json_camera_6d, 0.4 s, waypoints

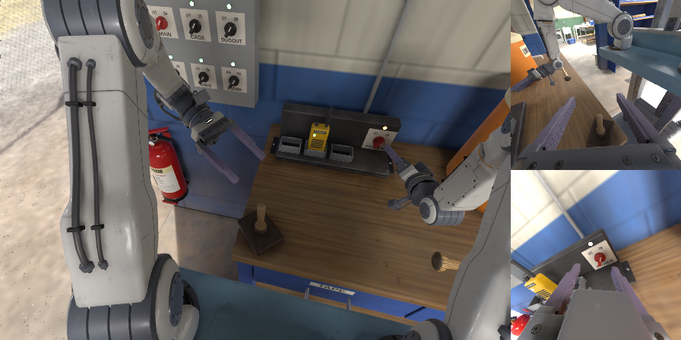R 424 -46 760, 4 -56 83, 79 53 32, 60. L -18 -10 553, 71 70 -10, -65 58 -50, 79. Camera 1569, 0 -66 -75
{"right": {"position": [0.424, -0.046, 0.760], "rotation": [0.616, -0.638, -0.463, 0.787, 0.528, 0.320], "gripper": 0.060}, "left": {"position": [-0.018, -0.010, 0.553], "rotation": [0.292, -0.421, -0.859, -0.646, 0.576, -0.501], "gripper": 0.079}}

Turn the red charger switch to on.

{"right": {"position": [0.424, -0.045, 0.756], "rotation": [0.616, -0.638, -0.463, 0.787, 0.526, 0.322], "gripper": 0.060}, "left": {"position": [-0.018, -0.010, 0.553], "rotation": [0.292, -0.420, -0.859, -0.646, 0.576, -0.501], "gripper": 0.079}}
